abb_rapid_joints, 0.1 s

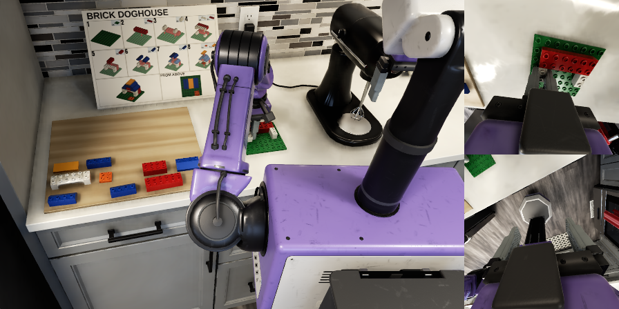R joints 170 35 48 110 4 -110 86, 361 -149 326, 0 0 -100, 0 -100 0, 94. L joints 132 -7 11 84 10 -56 44, 561 132 27, 0 0 -100, 22 -98 0, 14. Torso joints 764. Base. Camera -325 270 795, 72 -7 -69, -4 -100 7
T_ROB_R: MoveAbsJ [169.5,35.4,48.0,110.1,4.5,-110.1,85.8], vmax, fine, tool0;
T_ROB_R: g_MoveTo 94.0;
T_ROB_L: MoveAbsJ [132.0,-7.3,11.3,83.6,9.9,-56.4,43.9], vmax, fine, tool0;
T_ROB_L: g_MoveTo 14.5;
Set_torso [764.0];
Set_base [0.0,0.0,0.0];

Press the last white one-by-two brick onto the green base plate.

T_ROB_R: MoveAbsJ [169.6,35.4,48.0,110.1,4.6,-110.2,85.8], vmax, fine, tool0;
T_ROB_L: MoveAbsJ [132.0,-7.3,11.4,83.7,10.1,-56.7,44.0], vmax, fine, tool0;
T_ROB_L: g_MoveTo 0.5;
Set_base [-0.1,0.0,0.0];
